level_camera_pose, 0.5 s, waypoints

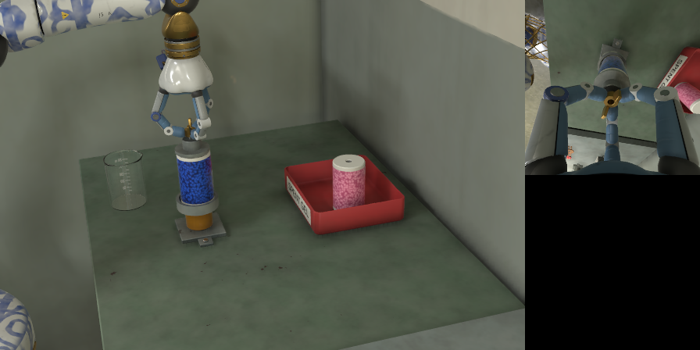R -152 516 1228, 0 100 -1, 100 0 3, 15, tips 0 -17 132, 12 7 131, -13 7 131. Camera 706, -2 44 90, 100 5 0
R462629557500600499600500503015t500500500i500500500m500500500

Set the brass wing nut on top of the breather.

R462630557500600499598500481000t500505497i496496497m505497497
